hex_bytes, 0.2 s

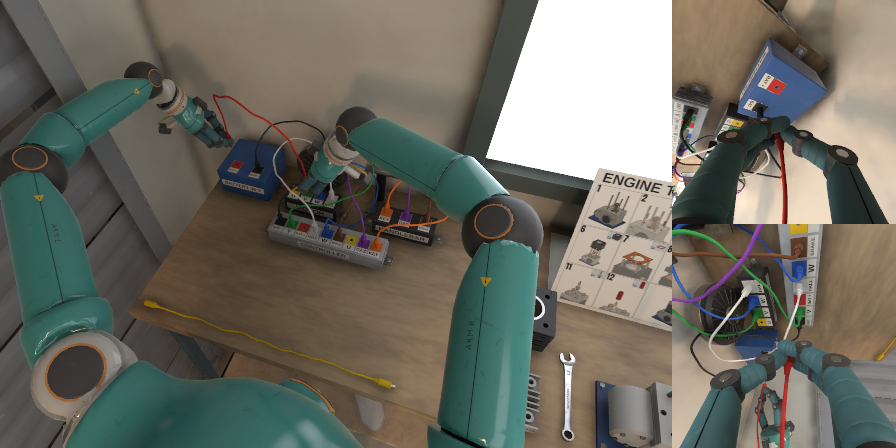R -64 680 645, -39 86 32, -39 17 -91, 0, tips 0 -5 143, 12 1 144, -12 16 147. L -284 707 821, 44 86 27, -25 -17 95, 0, tips 0 5 143, 12 -2 144, -12 -16 147. Base. Camera 1685, -2 79 61, 100 2 0

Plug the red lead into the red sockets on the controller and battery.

840866994800800800FFF8008008008008008008008008008887E2909800800800FFF800800800800800800800800800800800800
